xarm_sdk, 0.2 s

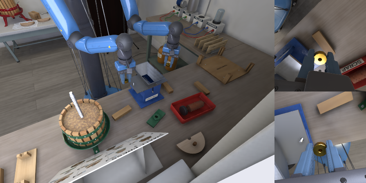R 494 -63 180, 0 -1 -100, -25 -97 1, 26. L 542 240 171, 1 0 -100, 89 46 1, 26. Base. Camera 965 -404 718, -50 46 -74, 66 75 2
right.set_servo_cartesian([494.3, -63.0, 179.6, 179.4, 0.1, -14.3])
right.set_gripper_position(237)
left.set_servo_cartesian([542.3, 239.8, 171.3, 179.6, 0.0, 117.5])
left.set_gripper_position(237)
base.move(0.0, 0.0, 0.0)

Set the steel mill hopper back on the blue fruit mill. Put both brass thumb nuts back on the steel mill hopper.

right.set_servo_cartesian([508.2, -38.1, 190.3, 179.7, -0.2, 2.2])
right.set_gripper_position(1)
left.set_servo_cartesian([548.0, 198.7, 186.9, 180.1, 0.0, 138.0])
left.set_gripper_position(2)
base.move(0.0, 0.1, 0.0)
